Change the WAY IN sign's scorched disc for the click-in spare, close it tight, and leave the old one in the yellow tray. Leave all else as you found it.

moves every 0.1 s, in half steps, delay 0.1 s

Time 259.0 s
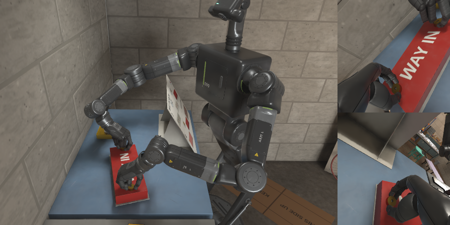C529 R449672476499600500597501474020t515529624i524564625m506564625r490540561l479540555e459610545 L467673416501600499597499474018t516470624i524436625m506438624r490460560l479460554e564636393

R502498501498592499500 L503496504502592501500
R502498501497572501500t501513496r500501498l500501498 L503496504502574501500t499484495i498511497r500499498l500499498
R502496501497550501500t501512497i499495498m500495498 L503496504502552501500
R503496499500532500500r500501498e503492524 L504496502503534499500
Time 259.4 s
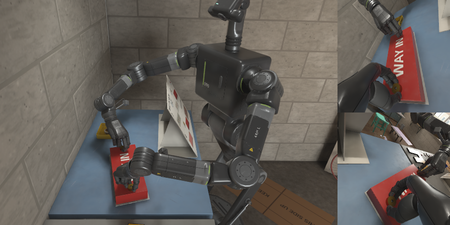C529 R449672476500600500562500422020t515529624i524563625m506564625r490540558l479540553e460611563 L466673416500600499563499422018t517470624i523435625m506438624r490460558l479460552e556630391

R501496498500522500500t502514496i499494498m499493497r500501499l500501499 L504496502501524498500m500506498r499499499l500499499
R501496498499520502500t502512497i499495499m499494498 L505496503500520500500
R503498499499520502500t502513496r499501499 L505496503500520500500
R502496501500520500500t502516495i499494498m500493497r499501499 L504498502500520500500t498484495r500498499
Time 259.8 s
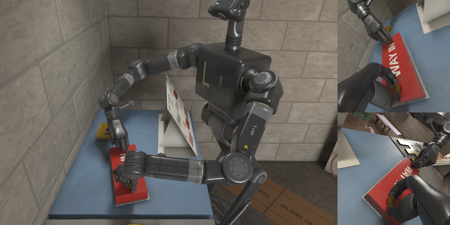C529 R449672476500600500546500411020t514529624i524563625m506563625r490541557l478542551e461610567 L466672416500600500547500412018t517470624i523435625m506438624r490459556l478459551e551628393

R502496501500520500500t502518495i499493498m500492497r500501499 L504498502500522500500
R503498499500520500500t502515496i499494498m500493497r500501499 L504496502500522500500
R502498501500494500500t503516495i499493498m500492497 L502498501500494500500
hold
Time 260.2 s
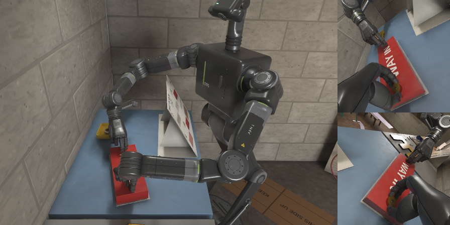C529 R449672476500600500534500406019t514529624i524563625m506564625r490542556l478542551e461609570 L467673416500600500534500406018t517470624i523436625m506439624r490457556l478458550e548626394

Lt497483494
hold
hold
R504496500500512500500t502512497i499495499m500494498 L502496501500512500500
